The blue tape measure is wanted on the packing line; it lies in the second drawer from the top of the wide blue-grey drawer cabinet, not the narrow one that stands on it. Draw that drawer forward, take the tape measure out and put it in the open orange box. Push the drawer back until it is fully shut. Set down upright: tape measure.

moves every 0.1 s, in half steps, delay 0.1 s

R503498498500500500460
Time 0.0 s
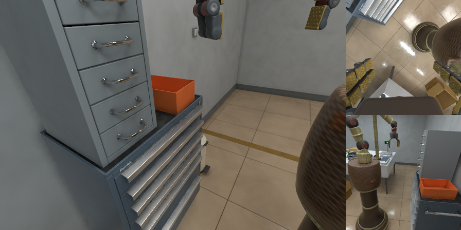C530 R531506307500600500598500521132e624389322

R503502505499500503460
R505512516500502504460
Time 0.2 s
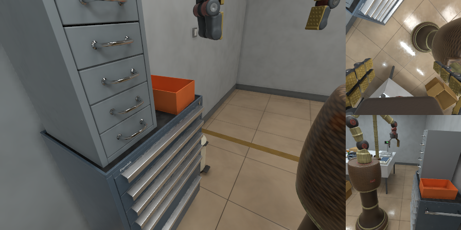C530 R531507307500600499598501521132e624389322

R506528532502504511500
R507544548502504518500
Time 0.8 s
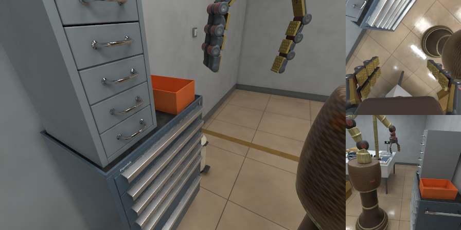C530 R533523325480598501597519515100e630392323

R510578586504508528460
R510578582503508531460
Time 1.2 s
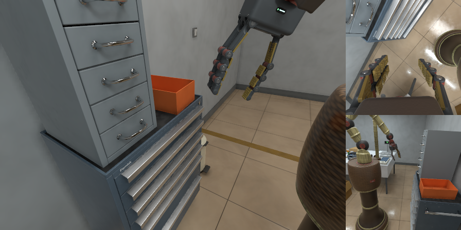C530 R534540343460592504592539510059e629396324

R509544554505506518500
R509540551504506517500
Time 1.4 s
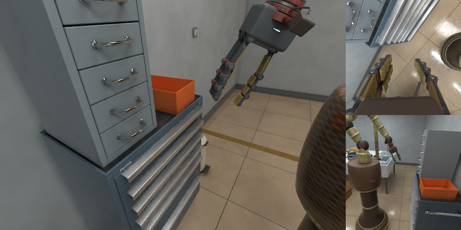C530 R534543347457590505590543509050e631402323

R510540548504504517500
R507542548504504517500
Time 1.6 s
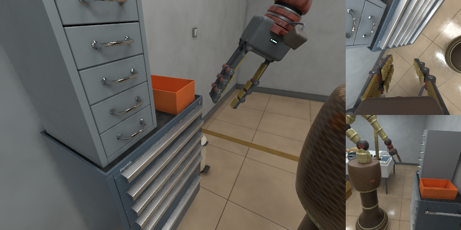C530 R535547352452587506588548508050e637411321

R507542548502506518500
R504538543501504516500e515570486
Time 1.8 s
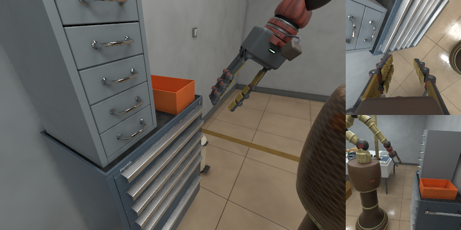C530 R536552356447585508585552507050e641422318

R501530535501504513500e487528501
R501526531502504511500e466500514
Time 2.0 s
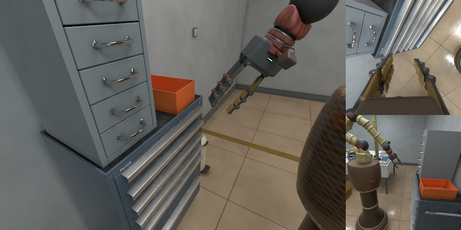C530 R536555360443582508582556506050e640426318

R504524528502504511500e468500516
R504520528502502511500
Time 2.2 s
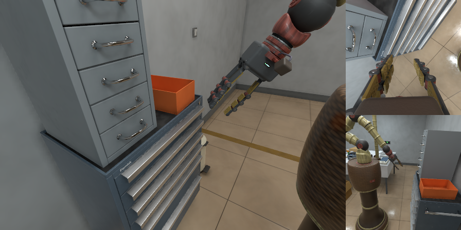C530 R536559364441580509580559505050e637425320

R506520527502502511500
R507528533503504512500
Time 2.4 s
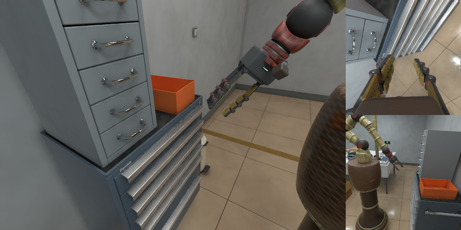C530 R536561366439578510579561504050e633425322

R507540548504506517500
R507550559504506521500
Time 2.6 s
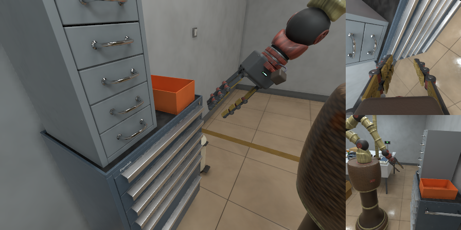C530 R537565370435575511576565503050e627425327

R506554565504506521500
R508554564504506521500
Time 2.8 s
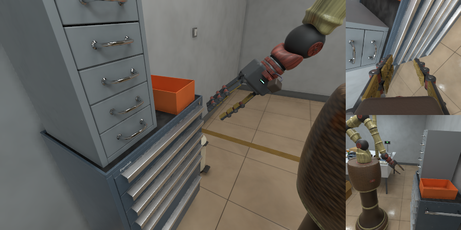C530 R537571376430570513571570503050e618428336

R508554561504508521500
R510554560502508522500
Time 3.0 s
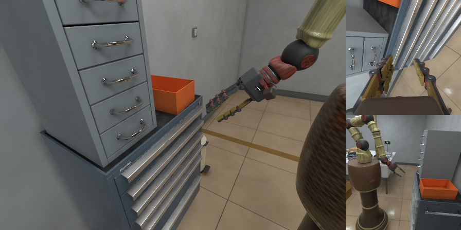C530 R538578384425564516565576501050e612432347

R508554557502506522500
R508554557502506522500
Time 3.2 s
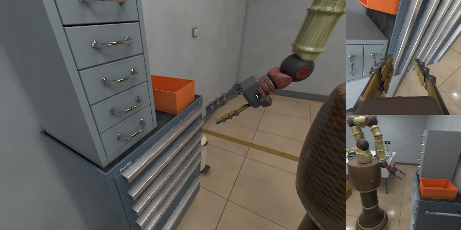C530 R538582389421560517560580501050e607440357

R508558557504508521500
R507560559502508522500
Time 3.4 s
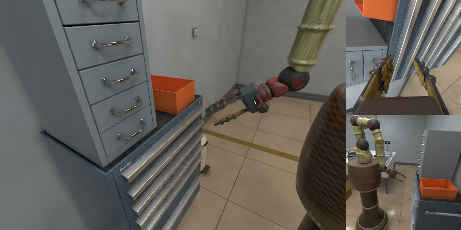C530 R539588395418553519554584500050e605448367

R506562558502506522500
R507562559502506522500
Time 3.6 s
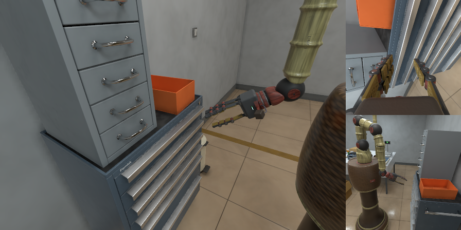C530 R539597403413545522546589499050e605459375

R509564558502506522500
R508564557502508522500
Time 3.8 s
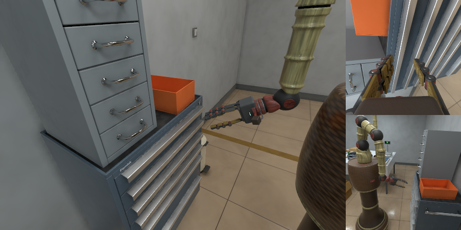C530 R540602408411540523541591499050e606470381

R507564555502508522500
R505562556502506522500
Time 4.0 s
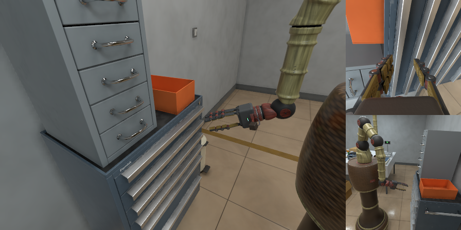C530 R541610415409531527532595499050e608482385

R507562555502506522500
R506562553501506521500
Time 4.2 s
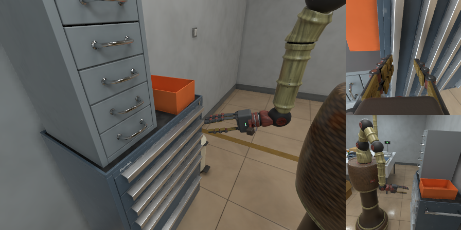C530 R541615419407525528526596499050e609494389

R505562549501506521500
R504560550501506521500
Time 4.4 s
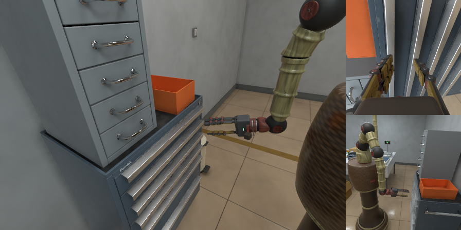C530 R541624426406517530517599499050e611505391

R504560550501506521500
R504560550500506519500
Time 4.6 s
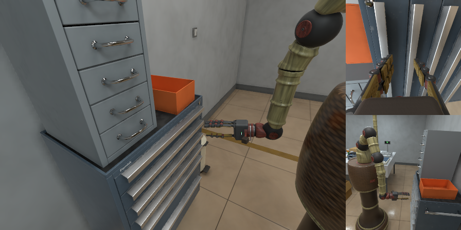C530 R542630431406510532510599500050e612517393

R504558547500506519500
R505548537501506516500
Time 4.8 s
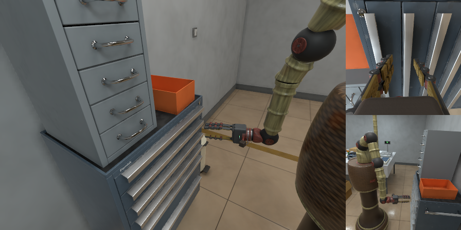C530 R542635435406505534505600500050e613528393

R502534525500504512500
R500516512
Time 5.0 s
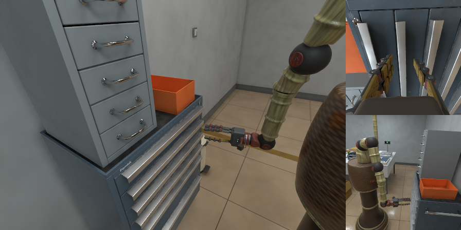C530 R542639438406500535500600500050e613536393

hold
R500496500
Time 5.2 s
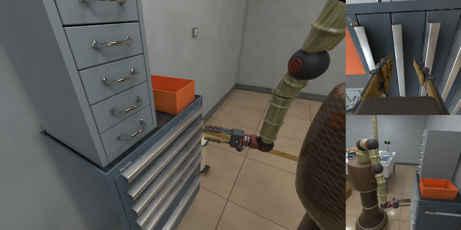C530 R542640438406500535500600500050e613538393

hold
hold
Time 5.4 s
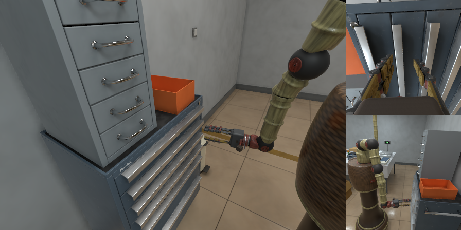C530 R542640439406500535500600500050e613537393

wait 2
R503494498
hold
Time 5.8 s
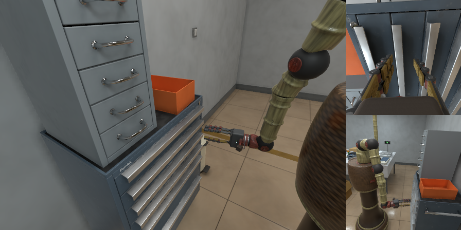C530 R542640439406500535500600500050e613537393

R503494498
hold
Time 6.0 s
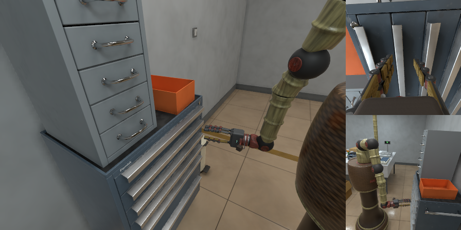C530 R542640438406500535500600500050e613537393

hold
R492490503501500502496
R478486507
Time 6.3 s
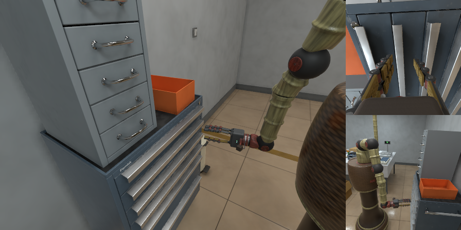C530 R542640439406500535500600500050e613537393

R464480514500502500500
R456480516
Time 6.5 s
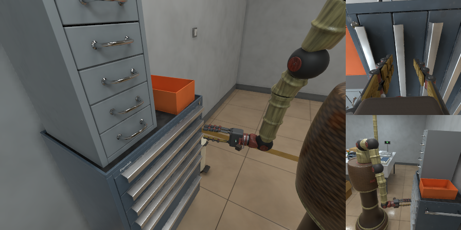C530 R539638440406500535500600500050e610536393

R453482519
R456490516
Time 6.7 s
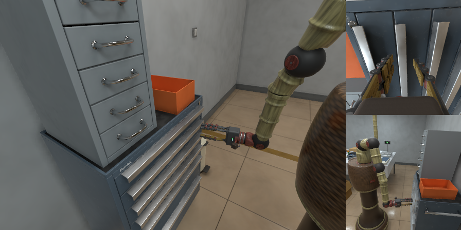C530 R534637442407500536500600500046e607535393

R462494515
R470496509
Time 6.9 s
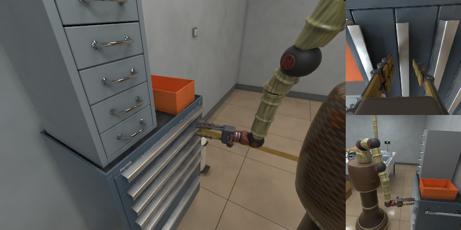C530 R530636443407500536500600500046e604535393

R484494505
hold
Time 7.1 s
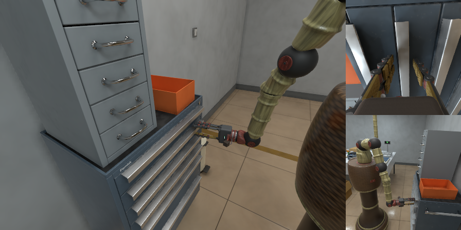C530 R527636444407500536500600500046e603535393

hold
R502496499500500500460
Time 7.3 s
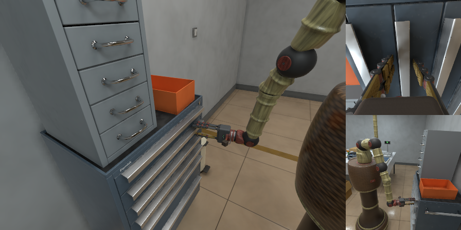C530 R527636445407500536500600500046e603535393

R502496499500500500460
R502496499500500500460
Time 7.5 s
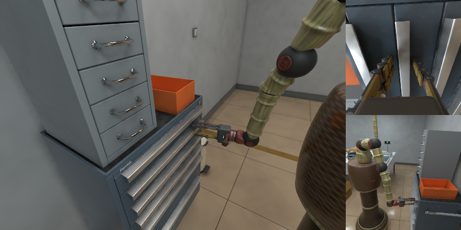C530 R527636445407500536500600500045e603535393

hold
R502496499501500502460
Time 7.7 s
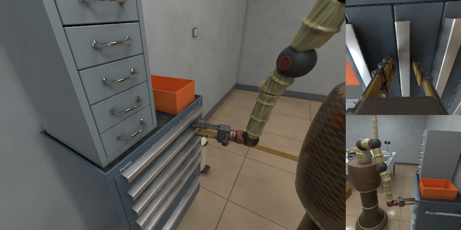C530 R527636445407500536500600500036e603535393

hold
hold
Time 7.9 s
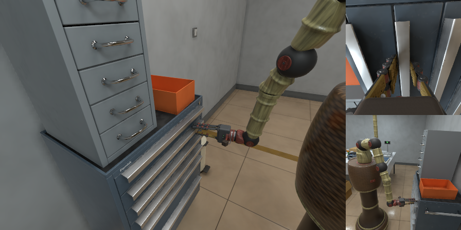C530 R527637445407500536500600500023e603536393

hold
hold
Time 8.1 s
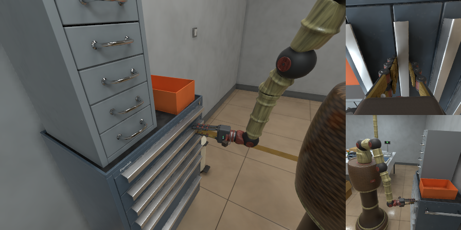C530 R527637445407500536500600500023e603536393

hold
R503492498
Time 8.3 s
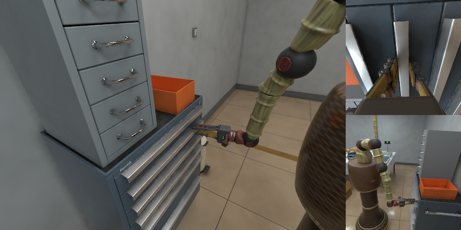C530 R527637445407500536500600500023e603536393

R512492492
R522492486
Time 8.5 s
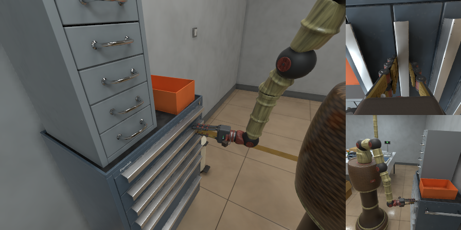C530 R527637445407500536500600500023e603536393

R535492477
R550492468
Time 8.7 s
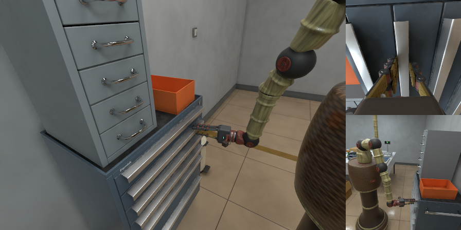C530 R527637444407499536499600500023e604536392

R570492453
R583494444
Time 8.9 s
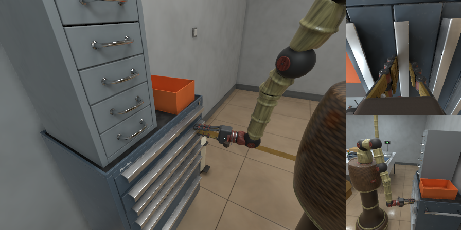C530 R533637440407499536499600501022e607535392

R588494444
R587494444499500498500
